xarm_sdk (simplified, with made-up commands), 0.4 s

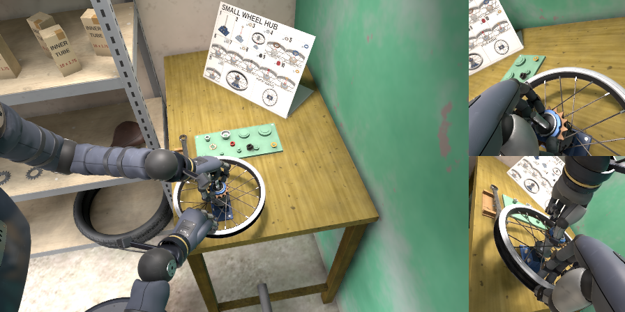R 408 163 81, 19 29 -94, 50 79 34, 9, tips 15 34 124, 21 57 126, 4 57 125, -13 58 122, -28 54 109. L 478 262 94, 16 -14 -98, -71 -71 -2, 23, tips 18 -19 107, 17 -71 107, 6 -43 72, -10 -40 64, -21 -40 57. Base. Camera 475 -289 897, 6 63 -77, 98 -17 -6
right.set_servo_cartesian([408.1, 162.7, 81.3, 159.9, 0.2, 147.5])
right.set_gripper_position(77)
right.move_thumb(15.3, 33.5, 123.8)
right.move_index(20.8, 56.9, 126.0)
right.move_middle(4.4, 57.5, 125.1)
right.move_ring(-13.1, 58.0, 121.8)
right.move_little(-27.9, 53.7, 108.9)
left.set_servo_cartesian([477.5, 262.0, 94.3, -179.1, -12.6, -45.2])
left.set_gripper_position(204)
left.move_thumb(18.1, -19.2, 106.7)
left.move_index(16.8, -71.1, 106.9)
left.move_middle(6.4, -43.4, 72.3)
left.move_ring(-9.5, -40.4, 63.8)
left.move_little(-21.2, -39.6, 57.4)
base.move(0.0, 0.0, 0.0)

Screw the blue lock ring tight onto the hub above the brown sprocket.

right.set_servo_cartesian([407.5, 163.7, 81.0, 160.0, 0.1, 147.6])
right.set_gripper_position(0)
right.move_thumb(15.5, 53.4, 116.7)
right.move_index(20.1, 44.1, 121.1)
right.move_middle(4.3, 51.8, 122.4)
right.move_ring(-12.1, 55.5, 121.0)
right.move_little(-27.8, 53.7, 108.9)
left.set_servo_cartesian([477.1, 262.6, 94.6, -179.6, -12.5, -54.9])
left.set_gripper_position(51)
left.move_thumb(18.2, -46.3, 95.7)
left.move_index(21.6, -48.2, 95.6)
left.move_middle(6.4, -43.4, 68.4)
left.move_ring(-9.5, -40.4, 59.5)
left.move_little(-20.2, -40.1, 54.7)
base.move(-0.1, 0.0, 0.0)
